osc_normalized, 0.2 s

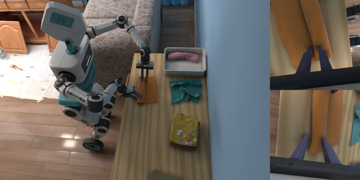R 476 -79 29, 49 22 -85, 87 0 50, 42. L 506 94 31, -8 -22 -97, -100 0 8, 21. Base. Camera 768 -1082 1493, -18 58 -79, 98 14 -11

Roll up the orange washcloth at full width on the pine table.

[0.000, 0.000, 0.000, 0.000, 0.000, 0.000, 0.34, 0.020, -0.002, 0.010, 0.000, -0.030, 0.013, 0.60, 0.000, 0.000, 0.000]
